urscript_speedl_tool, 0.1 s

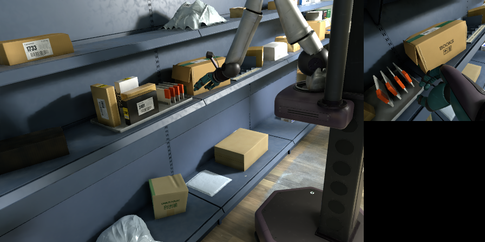R 33 388 1325, -78 60 18, 23 0 97, 18, tips 15 30 124, 24 63 125, 6 63 126, -10 40 66, -21 39 60. Base. Camera 1258, -4 39 92, 99 10 0

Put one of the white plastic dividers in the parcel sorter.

speedl(in_tool([0.043, 0.049, 0.084, -0.49, 0.56, 0.28]), a=5)
rq_move(210)
set_thumb([0.000, 0.000, 0.000])
set_index([0.000, 0.000, 0.000])
set_middle([0.000, 0.000, 0.000])
set_ring([0.000, 0.000, 0.000])
set_little([0.000, 0.000, 0.000])
set_base([0.000, 0.000, 0.00])
